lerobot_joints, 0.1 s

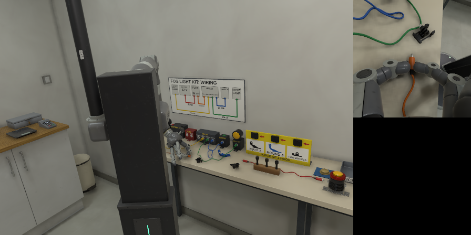R joints -2 79 -1 95 146 -59 88, 416 -160 11, -40 -61 -68, -89 43 14, 5, tips 0 -16 158, 30 124 157, 0 12 160, -30 124 158. Torso joints 983. Base. Camera -985 -242 733, 95 9 -31, 6 -99 -10
{"j1.pos": -2.0, "j2.pos": 78.9, "j3.pos": -0.8, "j4.pos": 95.1, "j5.pos": 145.6, "j6.pos": -59.0, "j7.pos": 87.9, "grip.pos": 3, "thumb_x.pos": 0.0, "thumb_y.pos": -15.7, "thumb_z.pos": 158.2, "index_x.pos": 30.3, "index_y.pos": 123.9, "index_z.pos": 157.4, "middle_x.pos": 0.0, "middle_y.pos": 12.5, "middle_z.pos": 160.3, "ring_x.pos": -30.3, "ring_y.pos": 123.7, "ring_z.pos": 157.7, "t1.pos": 983.0, "forward.pos": 0.0, "left.pos": 0.0, "turn_left.pos": 0.0}

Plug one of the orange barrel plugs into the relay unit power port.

{"j1.pos": -2.0, "j2.pos": 78.9, "j3.pos": -0.8, "j4.pos": 95.1, "j5.pos": 145.6, "j6.pos": -59.0, "j7.pos": 87.9, "grip.pos": 0, "thumb_x.pos": 0.0, "thumb_y.pos": -12.1, "thumb_z.pos": 155.8, "index_x.pos": 30.3, "index_y.pos": 117.3, "index_z.pos": 163.0, "middle_x.pos": 0.0, "middle_y.pos": 4.8, "middle_z.pos": 156.5, "ring_x.pos": -30.3, "ring_y.pos": 116.7, "ring_z.pos": 163.7, "t1.pos": 982.9, "forward.pos": 0.0, "left.pos": 0.0, "turn_left.pos": 0.0}
